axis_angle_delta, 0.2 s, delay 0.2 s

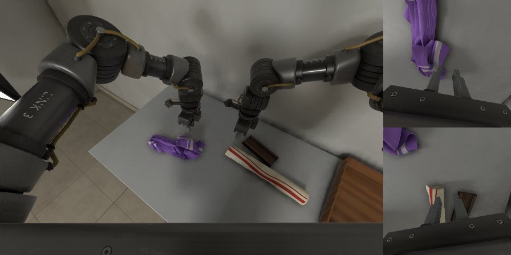R 496 -202 111, 0 0 -100, 89 -46 0, 26. L 540 7 101, 0 0 -100, 90 -44 0, 26. Base. Head 0 54. Camera 125 1 672, 59 0 -81, 0 -100 0

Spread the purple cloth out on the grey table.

right position: -0.2 -0.2 0.0; rotation: 0.66 -0.75 -0.03 0.2
left position: -0.1 -0.3 0.1; rotation: 0.80 -0.60 -0.04 0.2
base: 0.5 0.0 2.0
head: 0.0 -0.1
